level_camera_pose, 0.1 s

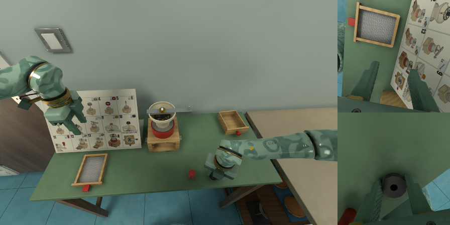R 198 620 207, -1 100 -1, 90 0 -45, 35. L -324 397 303, 0 100 0, -6 0 100, 44. Base. Camera 1439, 0 73 68, 100 0 0
R549655302499600499590500455035 L419599326500600500494500600044 B500500500

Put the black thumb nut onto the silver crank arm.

R549653302499600499590500455000 L419599326500600500494500600045
